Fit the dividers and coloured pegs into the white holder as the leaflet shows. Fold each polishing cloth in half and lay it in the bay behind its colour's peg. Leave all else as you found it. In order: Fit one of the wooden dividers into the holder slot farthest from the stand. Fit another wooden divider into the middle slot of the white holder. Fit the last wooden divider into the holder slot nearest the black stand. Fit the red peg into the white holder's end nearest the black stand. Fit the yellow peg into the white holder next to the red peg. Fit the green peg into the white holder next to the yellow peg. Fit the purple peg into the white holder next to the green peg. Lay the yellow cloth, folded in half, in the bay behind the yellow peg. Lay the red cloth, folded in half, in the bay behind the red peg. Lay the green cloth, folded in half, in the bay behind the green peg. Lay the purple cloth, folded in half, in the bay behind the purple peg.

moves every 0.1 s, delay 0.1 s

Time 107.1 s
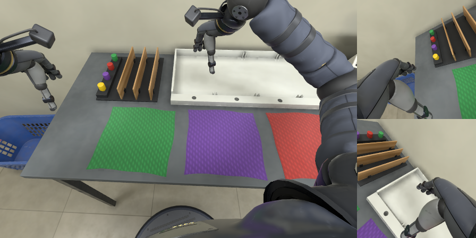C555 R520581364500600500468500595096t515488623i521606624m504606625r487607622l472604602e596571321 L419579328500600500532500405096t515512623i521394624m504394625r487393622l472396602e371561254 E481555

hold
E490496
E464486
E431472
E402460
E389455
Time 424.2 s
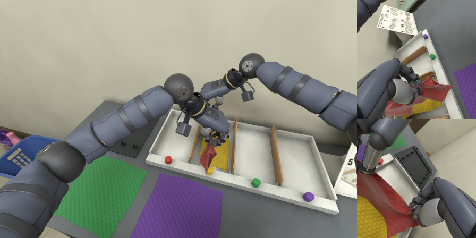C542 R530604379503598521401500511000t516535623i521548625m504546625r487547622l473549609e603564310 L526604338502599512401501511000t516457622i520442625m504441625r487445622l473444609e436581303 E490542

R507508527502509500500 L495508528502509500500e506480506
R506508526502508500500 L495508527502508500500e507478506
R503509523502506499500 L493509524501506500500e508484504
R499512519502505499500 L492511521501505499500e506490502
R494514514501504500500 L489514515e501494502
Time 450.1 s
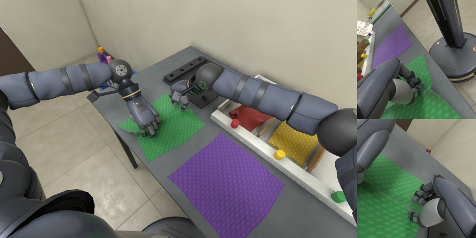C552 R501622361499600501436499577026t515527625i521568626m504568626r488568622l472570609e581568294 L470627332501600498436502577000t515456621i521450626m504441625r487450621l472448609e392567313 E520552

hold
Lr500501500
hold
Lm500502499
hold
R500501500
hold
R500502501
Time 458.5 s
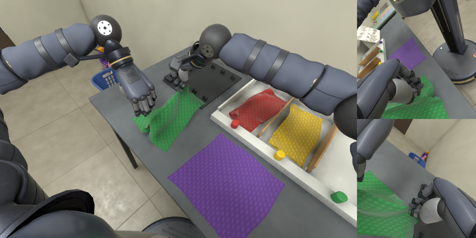C552 R501597361499600501436499577000t516535625i523547625m505547625r487547622l472549610e581556295 L470597332501600499436501577000t512457622i522450625m504445624r487449622l473447609e391559313 E520552

R500496500e499494501
hold
Lt502501500
hold
R501500499
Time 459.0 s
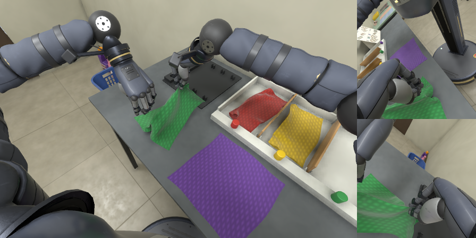C552 R501595361499600501436499577000t516535625i523547625m505547625r487547622l472549610e581554295 L470595332501600499436501577000t512457622i522450626m504445624r487449622l473447609e391559313 E520552

hold
hold
hold
hold
L500500500501500499500
R500500500 L501502500502500498500t502502501i500497500m500499500r500498500l500498500
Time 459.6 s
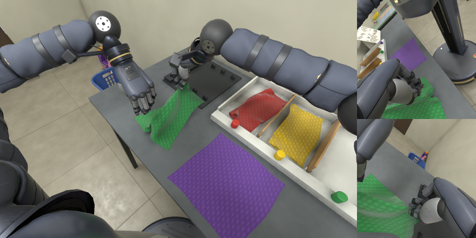C552 R501595361499600501436499577000t516535625i523547625m505547625r487547622l472549610e582554295 L470595332501600499436501577000t512457622i522450626m504445624r487449622l473447609e391559313 E520552

L501504500503499497500t502506502i501492502m500498501r500494500l500494500
L501505500503499496500t502508502i501491500m500497501r500492500l500492500
L502505501504500496500t502509502i500489500m500495501r500491500
L502506501505499496500t501504501i499495499m500498500r500496500l500496500
L502506501505499495500t501506500i499492499m500494500r500493500l500493500
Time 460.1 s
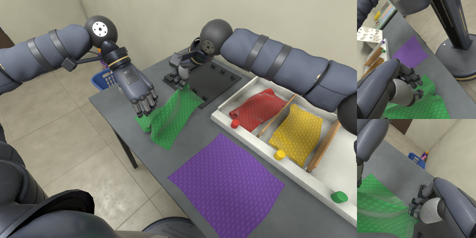C552 R501595361499600501436499577000t516535625i523547625m505547625r487547622l472549610e582554295 L471598333507600505435501576009t514466624i522442626m504441625r487440622l473440609e389559311 E520552

L502506501504499495500t500503500i499497500m500497500r500497500l500496500
L501506501504499495500t500507500i500493500m500493500r500493500l500492500
L501506501505499495500t500503500i500497500m500497500r500497500l500497500
L502506500505499495500t500507500i500493500m500493500r500493500l500493500
L502507501504499496500t500503500i500497500m500497500r500498500l500497500
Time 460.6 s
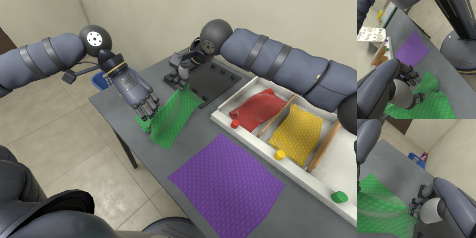C552 R501595361499600501436499577000t516535625i523547625m505547625r487547622l472549610e581554295 L472601334516598514434500575022t515472624i521434625m504434625r487433622l473432609e385559307 E520552

L502508501504500496500t500507500i500493500m500493500r500493500l500493500
L503510502504500496500t500503500i500497500m500497500r500498500l500497500
L504514503503499497500t500505500i500495500m500495500r500495500l500495500e497499497
L505519504
L506521505501500499500
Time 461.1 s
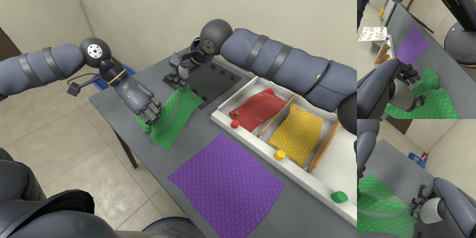C552 R501595361499600501436499577000t516535625i523547625m505547625r487547622l472549610e582554295 L474607335522595520433500574036t515479624i521427625m504427625r487427622l472425609e383560304 E520552

L506521505
L505518504
L504514503
L503510502
L502506501
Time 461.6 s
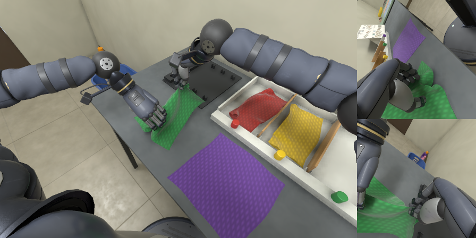C552 R501595361499600501436499577000t516535625i523547625m505547625r487547622l472549610e581554295 L476617337523595521433500574039t515480624i521426625m504426625r487425622l472423609e385563307 E520552

hold
L500501500
L500500500
hold
hold
hold
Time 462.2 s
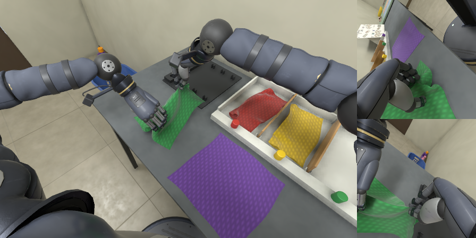C552 R501595361499600501436499577000t516535625i523547625m505547625r487547622l472549610e581554295 L477618338523595521433500574039t515480624i521426625m504426625r487425622l472423609e386563307 E520552

Lt500496500i500504500m500504500r501504500l500502500
Lt500494500i500505500m500505500r501505500l500504500
Li500505500m500505500r500505500
Lt500495500i500505500m500505500r500505500l500504500
Lt500496500i500505500m500505500r500505500l500504500
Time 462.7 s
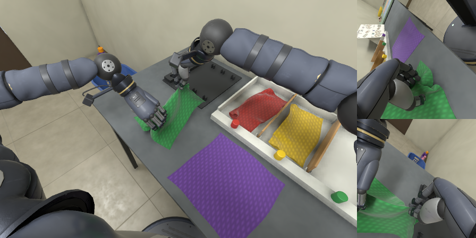C552 R501595361499600501436499577000t516535625i523547625m505547625r487547622l472549610e581554295 L477618338523595521433500574030t515475624i521430625m504430625r488430622l472426609e386563307 E520552

Lt500496500i500506500m500505500r500505500l500504500
Lt500496500i500506500m500505500r500505500l500505500
Lt500496500i500506500m500505500r500505500l500505500
Lt500496500i500506500m500505500r500505500l500506500
Lt500496500i500506500m500505500r500505500l500506500
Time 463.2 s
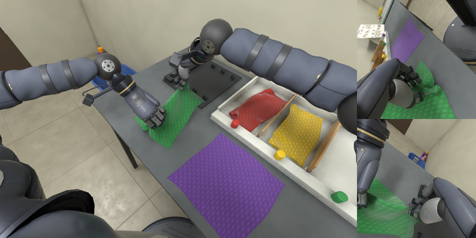C552 R501595361499600501436499577000t516535625i523547625m505547625r487547622l472549610e581554295 L477618338523595521433500574016t515470624i521439626m504438625r488437622l472433610e386563307 E520552

Lt500496500i500506500m500505500r500505500l500506500
Lt500495500i500506500m500505500r500505500l500506500
Lt500495500i500506500m500506500r500505500l500506500
Lt500495500i500507499m500506500r500505500l500506500
Lt500494500i500507498m500506500r500505500l501506500
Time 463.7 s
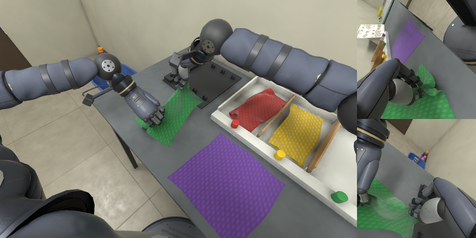C552 R501595361499600501436499577000t516535625i523547625m505547625r487547622l472549610e581554295 L477618338523595521433500574003t515464625i521446626m504445626r488445622l472442610e386563307 E520552

Lt501494499m500506499r500505500l501506500
Lm501502499r500505500l501505500
Lt501487496i498508497m501504498
Lt502481493i498512495m501505497
Lt502478492i498514495m500507497
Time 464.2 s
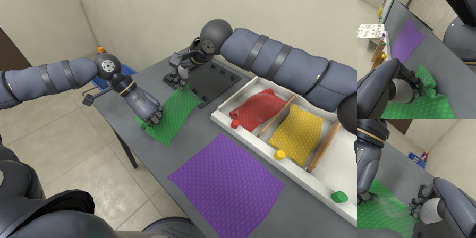C552 R501595361499600501436499577000t516535625i523547625m505547625r487547622l472549610e581554295 L477618338523595521433500574000t514463625i522448626m504449626r487452622l473450610e386563307 E520552

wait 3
Lt503478492
hold
hold
L499498499
R500499500 L499495498499500501500
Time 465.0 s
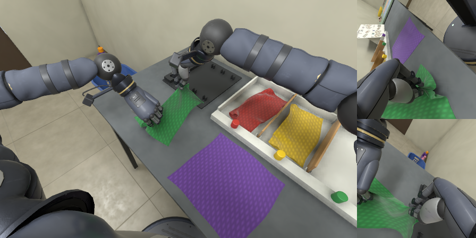C552 R501595361499600501436499577000t516535625i523547625m505547625r487547622l472549610e581554295 L477618338523595521433500574000t514463625i523449626m503450626r488453622l473451610e386563307 E520552

L498490497498500502500
R500498500 L497487496497500503500
R500497500 L496483495497500503500
R500496500 L496481495497500504500
R500496499500499499500 L496479495497500504500
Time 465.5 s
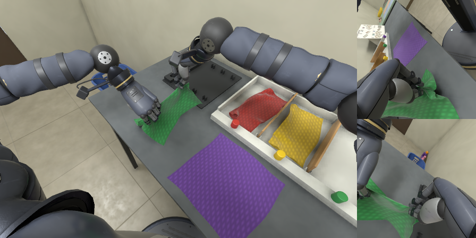C552 R501594361499600501436499577000t516535625i523547625m505547625r487547622l472549610e581553295 L475611336519597517433500574000t514463625i523449626m503450626r488453622l473451610e386562307 E520552

R500495500 L497479496496499504500
R500494500500499499500 L498479497496499503500
R500494500500498499500 L499479497497499503500
R499493500 L499478497498499503500
R499492500501499499500 L499478497498500503500
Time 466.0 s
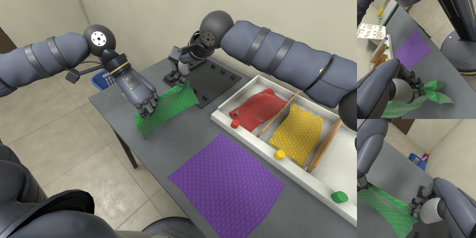C552 R501591361501600501434500575000t516535625i523547625m505547625r487547622l472549610e581552295 L473600333512599511432500573000t514463625i523449626m503450626r488453622l473451610e387559309 E520552

R500490500501499499500 L499479498498500502500
R500488500501499499500 L500478499498500502500e504493505
R500487500501499499500 L500478499498500502500e505491506
R500487500501499499500 L500479499498500502500
R500489500500499499500 L500482499
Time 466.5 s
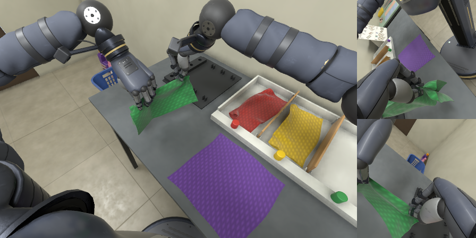C552 R501585361503600503433500574000t516535625i523547625m505547625r487547622l472549610e580548295 L473588332508599508432500573000t514463625i523449626m503449626r488453622l473451610e388556311 E520552

R500490500501499499500 L500484500499500501500t503478492
R500493500 L500488500499500501500
R501495500 L501493500
L501497499
hold
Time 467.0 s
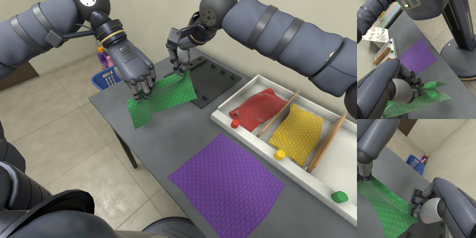C552 R501581361504600504432500573000t516535625i523547625m505547625r487547622l472549610e579546295 L473581332506600506432500573000t513462625i523449626m503449626r487452622l473451610e390554313 E520552

R500500500
hold
hold
hold
hold
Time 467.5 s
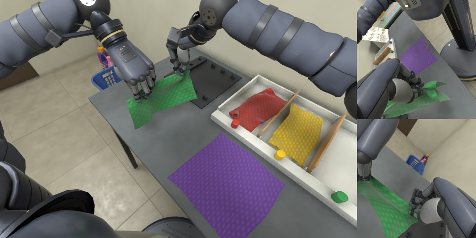C552 R501581361504600503432500573000t516535625i523547625m505547625r487547622l472549610e579546295 L473581332506600506432500573000t513462625i523449626m503449626r487452622l473451610e390554313 E520552

hold
hold
hold
hold
hold
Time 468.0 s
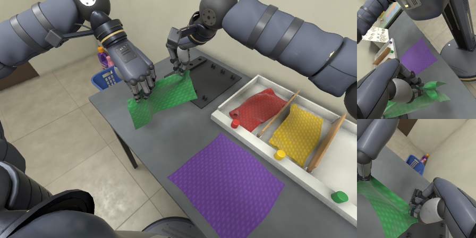C552 R501581361504600503432500573000t516535625i523547625m505547625r487547622l472549610e579546295 L473581332506600506432500573000t513462625i523449626m503449626r487452622l473451610e390554313 E520552

hold
B500500494
B500500483
L500499500 B500500467
R503500500 L502499500 B500500453
